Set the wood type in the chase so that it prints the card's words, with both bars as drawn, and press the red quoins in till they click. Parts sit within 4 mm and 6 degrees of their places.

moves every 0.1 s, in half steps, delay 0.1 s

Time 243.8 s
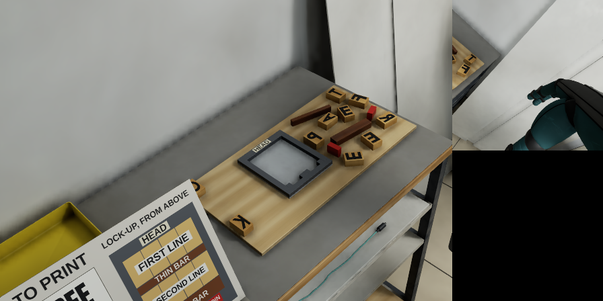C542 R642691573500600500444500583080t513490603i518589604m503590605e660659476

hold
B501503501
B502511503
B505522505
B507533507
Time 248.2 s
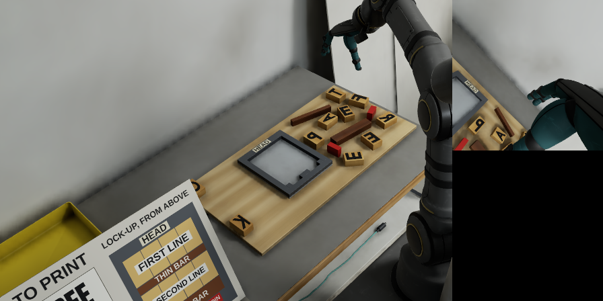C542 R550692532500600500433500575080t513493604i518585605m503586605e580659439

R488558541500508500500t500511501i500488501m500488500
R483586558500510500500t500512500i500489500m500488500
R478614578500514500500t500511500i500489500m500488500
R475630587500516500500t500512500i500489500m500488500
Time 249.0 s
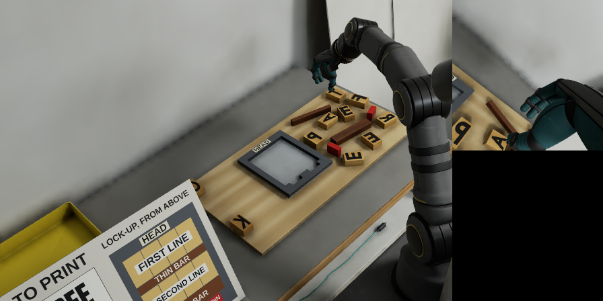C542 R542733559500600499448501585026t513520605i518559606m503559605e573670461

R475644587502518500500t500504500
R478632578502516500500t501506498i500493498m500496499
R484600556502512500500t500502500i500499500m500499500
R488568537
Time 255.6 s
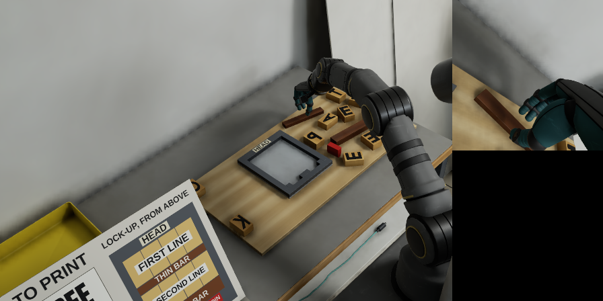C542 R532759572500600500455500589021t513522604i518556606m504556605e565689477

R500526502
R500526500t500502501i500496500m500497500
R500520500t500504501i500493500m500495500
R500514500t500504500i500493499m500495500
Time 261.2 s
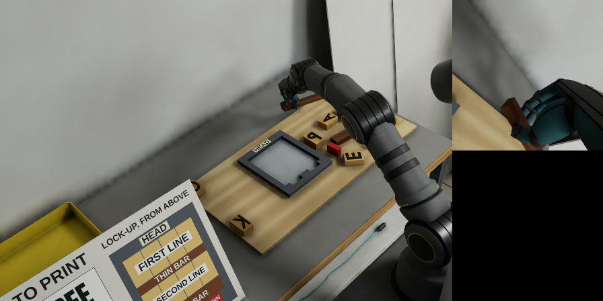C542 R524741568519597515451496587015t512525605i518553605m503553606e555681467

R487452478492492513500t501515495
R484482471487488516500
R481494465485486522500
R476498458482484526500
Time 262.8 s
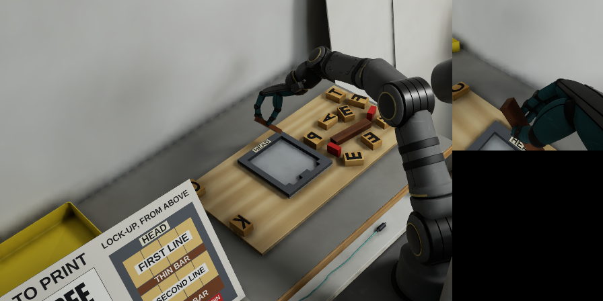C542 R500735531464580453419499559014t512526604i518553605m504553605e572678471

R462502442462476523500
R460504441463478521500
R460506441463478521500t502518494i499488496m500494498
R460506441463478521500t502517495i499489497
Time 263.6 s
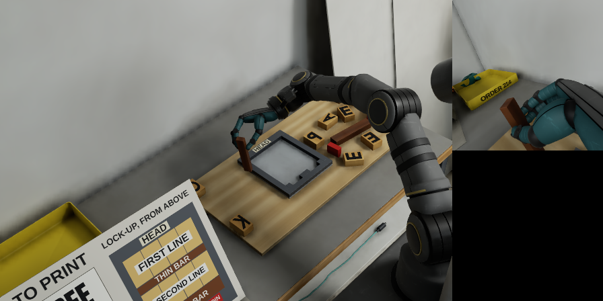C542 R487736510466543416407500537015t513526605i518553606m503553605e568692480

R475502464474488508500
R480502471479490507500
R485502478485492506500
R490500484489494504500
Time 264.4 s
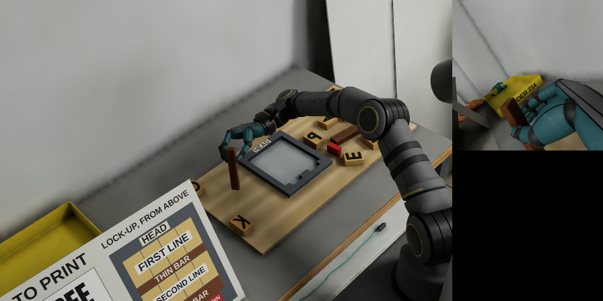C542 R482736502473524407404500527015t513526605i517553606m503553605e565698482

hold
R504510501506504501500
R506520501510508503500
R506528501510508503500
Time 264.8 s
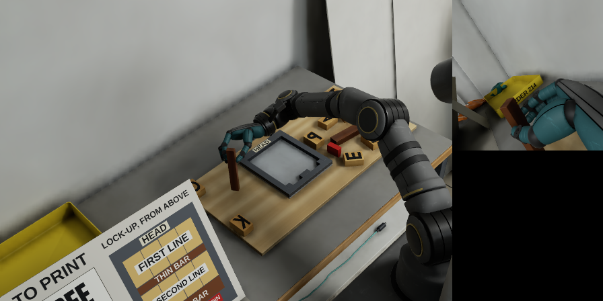C542 R482737502471526408404498529015t513526605i517553606m503553605e566697482

R504528501
R502526502
R500520502
R500512500
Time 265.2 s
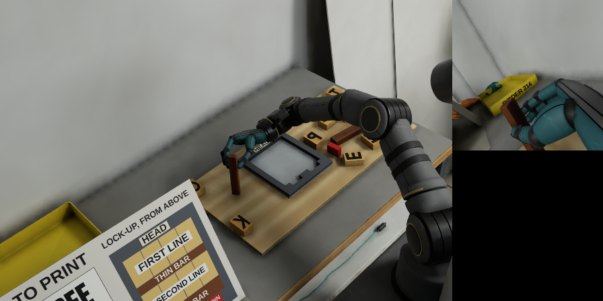C542 R483742502469528409405497531015t513526605i517553606m503553605e566698483

hold
hold
hold
R500500500t501511497i500492498m500496499
R500502500t500504499i500497499m500499499
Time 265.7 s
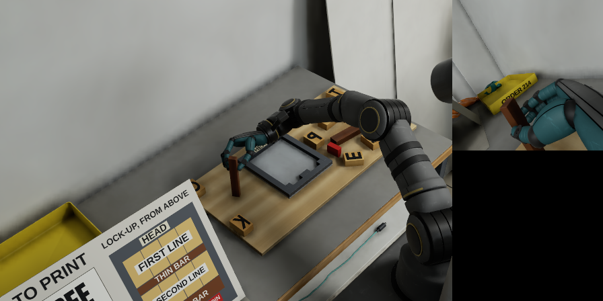C542 R483743502469528409405497531015t513525605i518553606m503554605e566698483

Rt500499500i500501500m500501500
Rt500499500i500501500m500501500
Rt500499500i500502500m500502500
Rt500498500i500502500m500503500
Rt500495500i500506500m500505500
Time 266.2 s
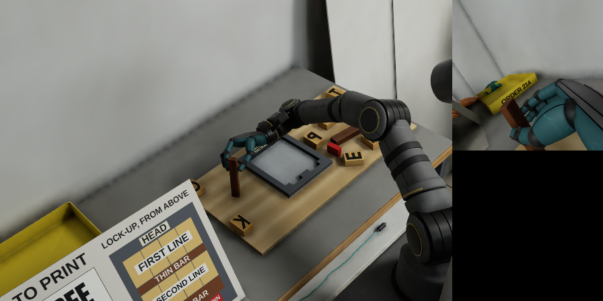C542 R483743502469528409405497531020t512523605i518556606m503556605e566699483

R502500502t500494500i500506500m500505500
R503498509
R506496515
R510492526
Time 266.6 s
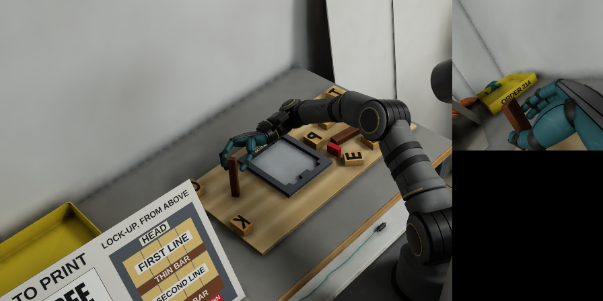C542 R483743503469528409405497531031t512518605i518561606m503561605e566699483

R513488534i500500499
R514486539
R513486536
R508484526
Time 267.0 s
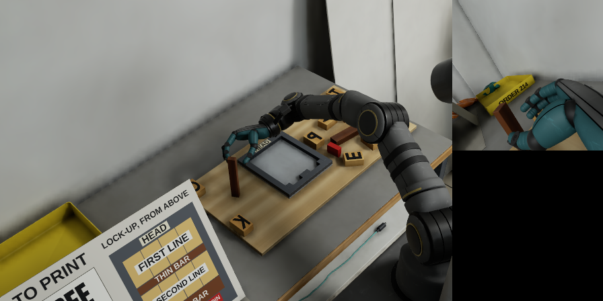C542 R485741509469528409405497531031t512517605i518561605m503561605e565703484

R504480513
R501470504
R500460500
R500456500502500500500
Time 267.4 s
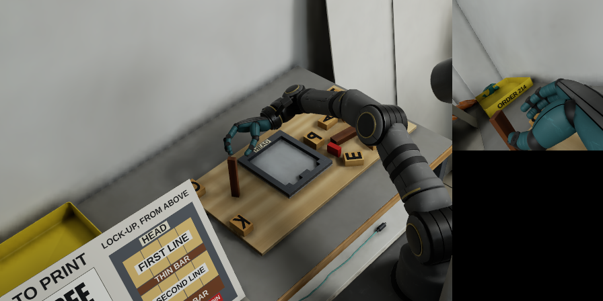C542 R486737511469528409405497531031t512517605i518561605m503561605e565702484

R500458498t501504500i500498500m500497500
R500470498504498499500t501506500i500496500m500495500
R500482498507494497500
R500492498511492496500t500503500i500496500m500497500
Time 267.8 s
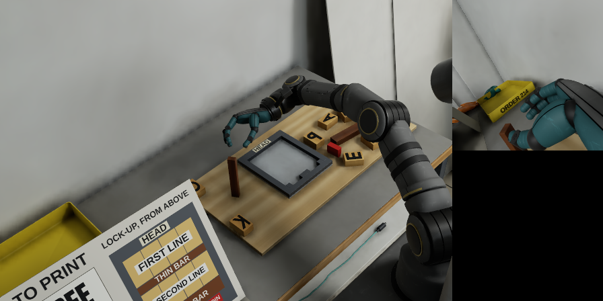C542 R486731511471531410405497530023t513522605i518558605m503557605e565699483

R500496498515490496500t500505499i500498500
R501498496517488494500t499500500
R501496496521486495500t500499500i500499500
R501496494523484495500
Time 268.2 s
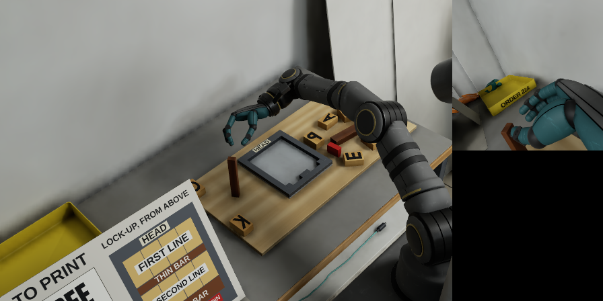C542 R486730510478541411403497523019t513524604i518556605m503556605e563700482

R501496494527482496500
R501496492529478494500
R499496490533476495500
R499494490537474495500
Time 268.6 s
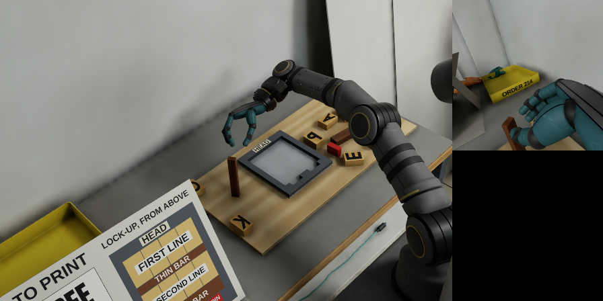C542 R487730510488554417401497512020t513523605i518555605m503556605e559700481

R502494488541474498500
R502494488542472500500
R502494486542472500500
R502494486542470502500
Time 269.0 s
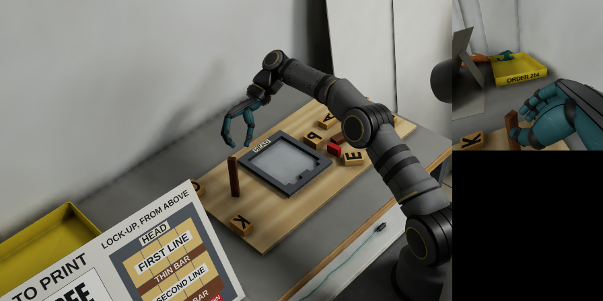C542 R487730508503576435400497492020t513523605i518555605m503556605e556697478

R502496486542470504500
R504496486543470508500
R504496486543472510500
R506496487543472510500
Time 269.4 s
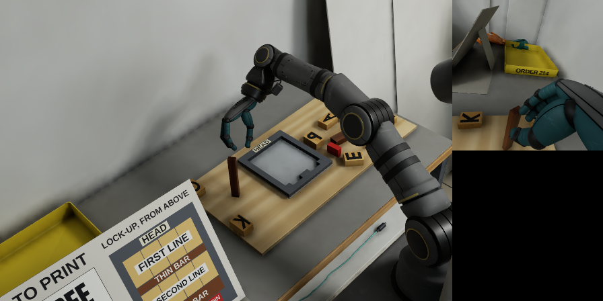C542 R488730506509590458404497473020t513523605i518555605m503556605e556689474

R506496487541472512500
R506496487540470514500
R506498487540470516500
R506498485540470518500
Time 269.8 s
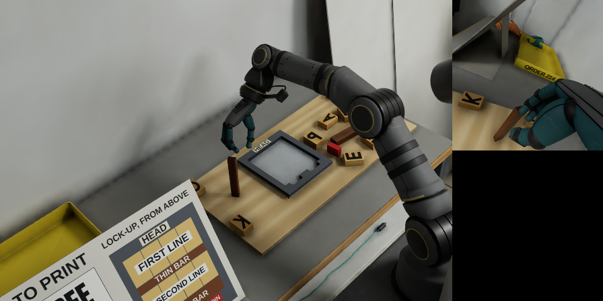C542 R489730504506598484410498456020t513523605i518555605m503556605e559680468

R506498487537472520500e524452459
R508498487537472524500e526456459
R508498487535472523500
R510500487535470525500
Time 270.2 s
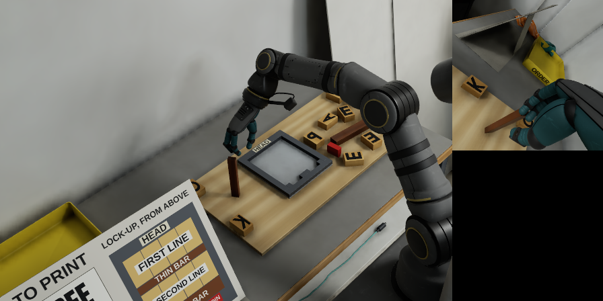C542 R489730503495600504418499442020t513523605i518555605m503556605e564672461

R510500487532470527500
R510500489532470529500
R510500489530472531500
R510502489530472531500
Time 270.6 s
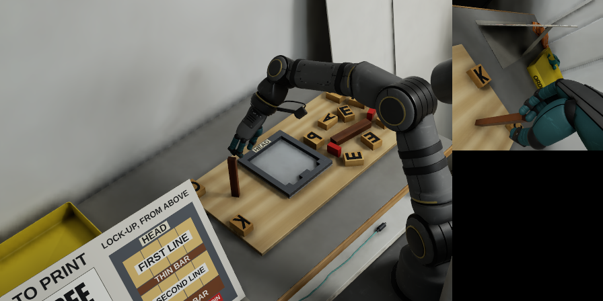C542 R490730501476595522431499428020t513523605i518555605m503556605e570667456

R510502489528470532500
R509502491525470534500
R509502493523472534500
R509502493521474534500
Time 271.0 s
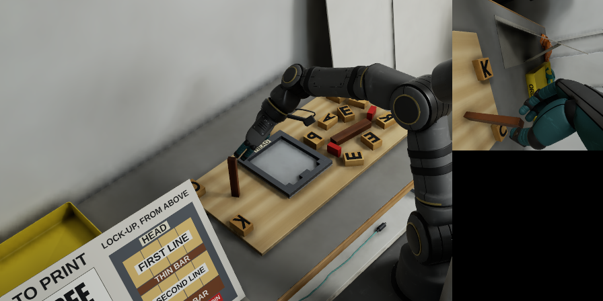C542 R491730499450581531446499416020t513523605i518555605m503556605e575664453

R507502493520474531500
R507504495516476529500
R507508495512478526500e541516534
R505508497511482524500e570530557
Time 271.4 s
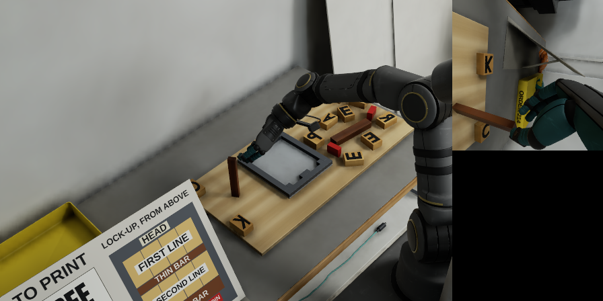C542 R492730498434568531458500409020t513523605i518555605m503556605e579665455

R506500499509484524500e586542563
R504494501506490517500e562534544
R502494500
hold
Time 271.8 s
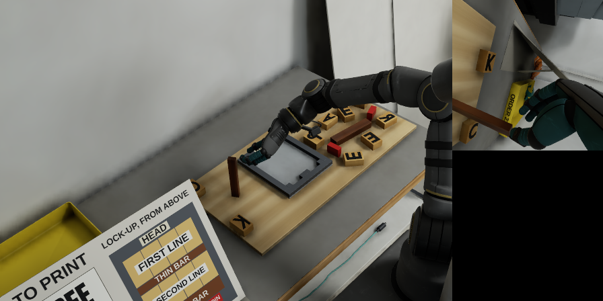C542 R492730498423558527466500406020t513523605i518555605m503556605e590671463

hold
hold
R500504498501496504500e519516519
R502502498504492511500e538532532
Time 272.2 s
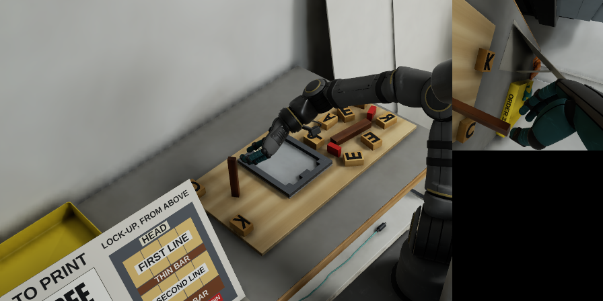C542 R492730497423557527467500406020t513523605i518555605m503556605e591671464

R504500501504492513500e543538535
R504498501504492511500
R500500500503494509500e522524517
R500502500
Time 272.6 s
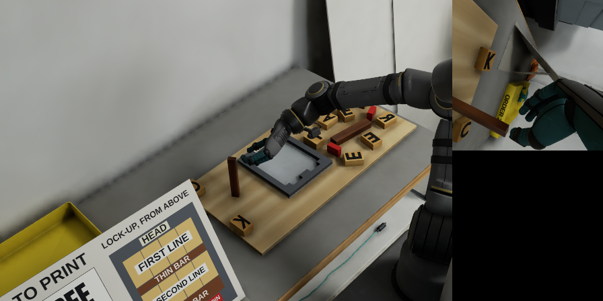C542 R492730497418551525472500404020t513523605i518555605m503556605e597677469

R500510500e514520514
R500522500e511522518
R500538500e513532524
R500548500e512538528
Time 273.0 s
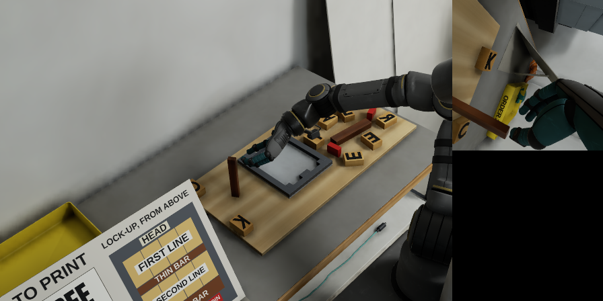C542 R492733497417550524472500404020t513523605i518555605m503556605e599681472

R500546500e510536526
R500538500e507530519
R500522500
R500510500
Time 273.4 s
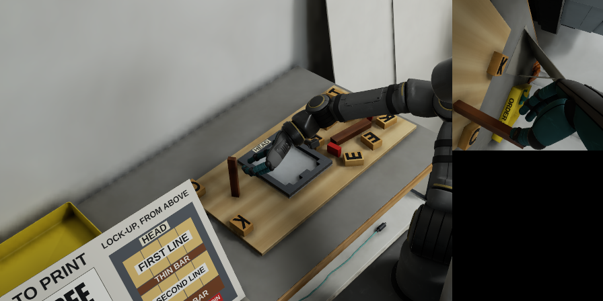C542 R492741497417550524472500404020t513523605i518555605m503556605e601687476

hold
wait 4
R502500502
hold
hold
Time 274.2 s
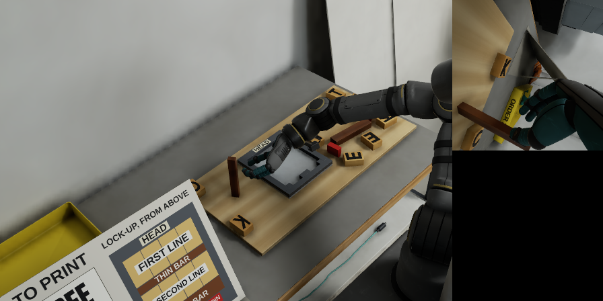C542 R492741497417550524472500404020t513523605i518555605m503556605e601687476

hold
R485506504500494500500e489518517
R470512510500492500500e479534529
R460520512500492500500e475546535
R460522512e475544531
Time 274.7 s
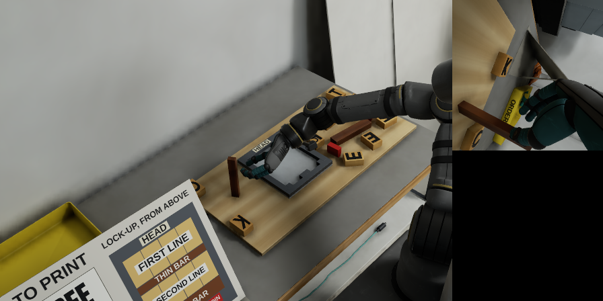C542 R488743498416550521476500403020t513523605i518555605m503556605e598691480

R466520509e478538525
R473516508t500503500i500498500m500497500e481528517
R481512503t500505500i500496500m500495500e488522512
R490506502t500505500m500495500e495516507
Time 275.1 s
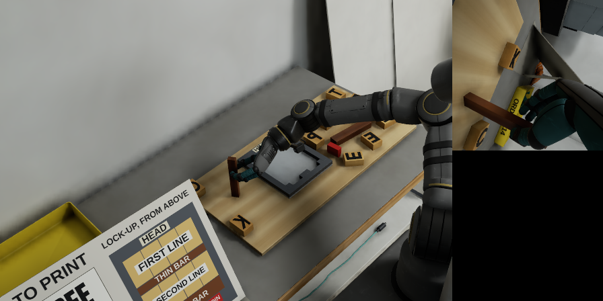C542 R483746500416550520476500403017t513524605i518554605m503554605e594697483

Rt500505500i500496500m500495500
R498500502t500505500i500496500m500495500
Rt499500500i500496500m500499500
Rt500503499i500499500m500498499
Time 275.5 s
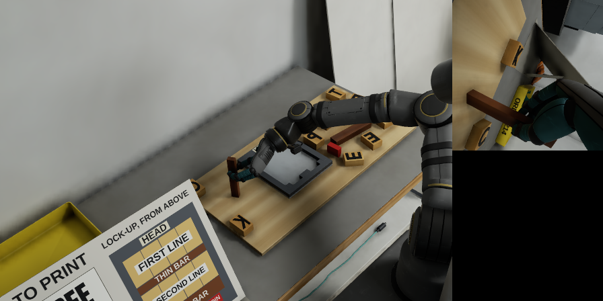C542 R482747500416550521476500403009t513528605i518550605m503549606e594698484

Rt501509497i500497499m500497498
R500498500t502514495i499494498m500496498
R500490500t501515495i499493497m500495498
R500478500i499492497m501494498e506498499
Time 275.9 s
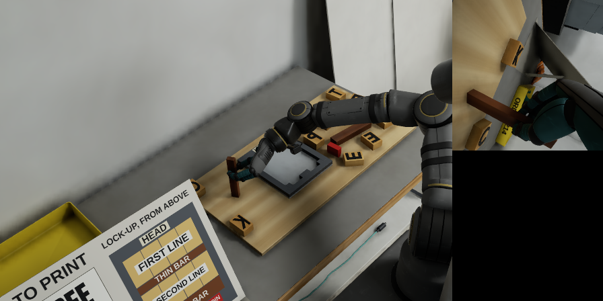C542 R482747500416550521476500403007t513529604i517550605m503549605e594698484

R500460500e509496497
R502448502500502500500e511492496
R504442503498506498500e508476487
R505446505497510493500e505466482
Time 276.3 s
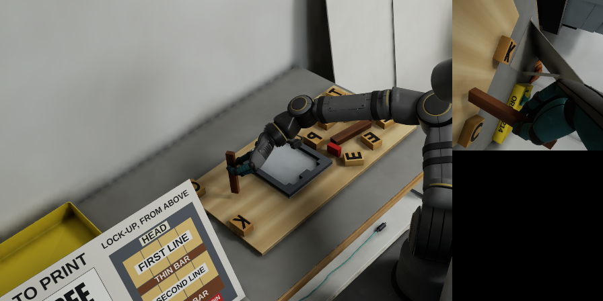C542 R483738500416550522475500403007t513530604i517550605m504549606e596696483

R507462507496516489500
R509476509494522485500
R512490512493528481500
R516494515489534476500
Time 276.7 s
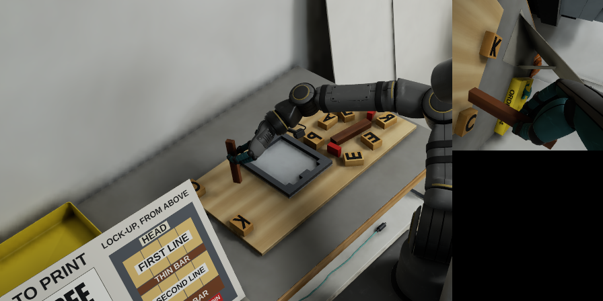C542 R484733502424558530463500407007t513530604i517550605m504549606e596689478

R519496519486540472500
R521496521482546469500
R522496526476552468500
R522494528472556468500
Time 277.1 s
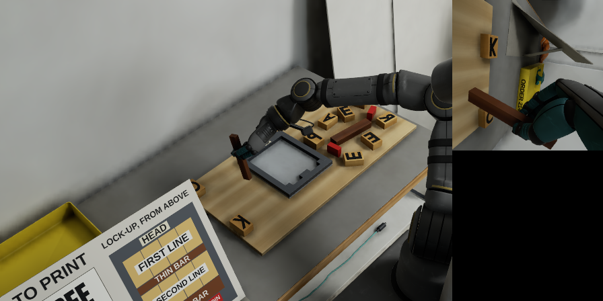C542 R489733506446574540439499420007t513530604i517550605m504549606e593677470

R524494530470558469500
R526494532468558471500
R526496532465558475500
R525496534463558478500
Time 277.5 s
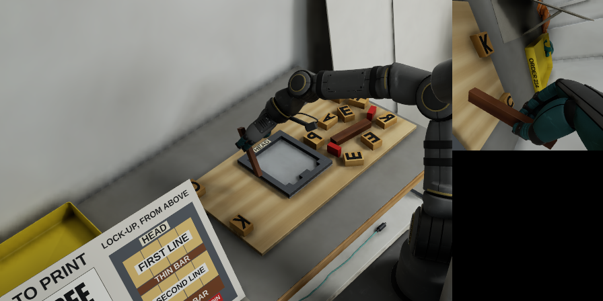C542 R494733511476589538415499447007t513530604i517550605m504549606e585670463

R527496534460558482500
R529496535458560486500
R529498535457560490500
R529500537457558492500
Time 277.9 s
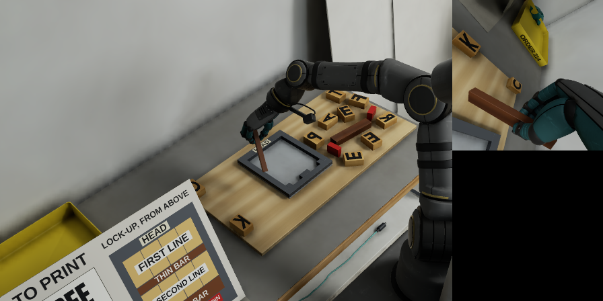C542 R500733517496598519402499481007t513530604i517550605m504549606e580669461

R531500537456558495500
R533500537456558499500
R533500535457558506500
R533500535458558510500
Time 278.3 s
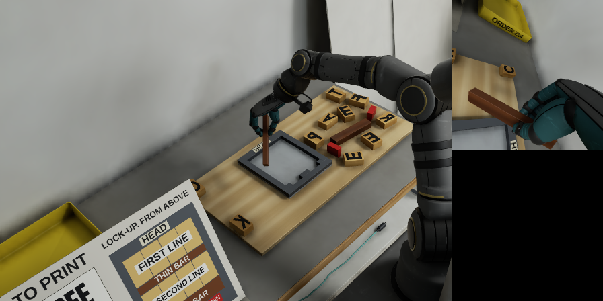C542 R505733522500600495401500513007t513530604i517550605m504549606e579671464

R535500536459558514500
R535502534461556516500
R534506531465552517500
R530514527469546518500
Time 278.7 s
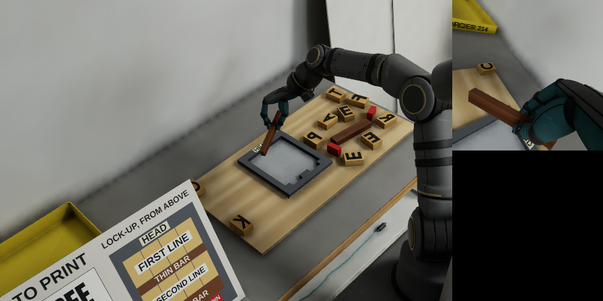C542 R511733528483594471413500550007t513530604i517550605m504549606e582672465

R527538524475540517500
R523564520479534517500
R518590515486528514500
R514600512488522512500
